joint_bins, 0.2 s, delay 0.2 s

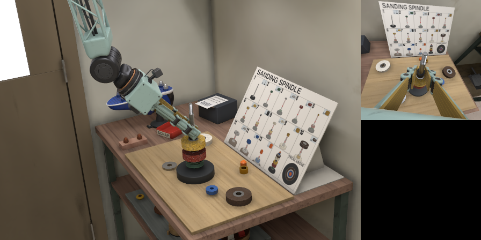R joints -31 49 118 -122 35 -17, 832 284 175, 66 -18 -73, -25 -97 0, 27. Torso joints 230. Camera 225 -1036 858, 36 84 -41, 90 -43 -8

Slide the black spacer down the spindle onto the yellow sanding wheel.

128 128 128 127 128 129 61 128
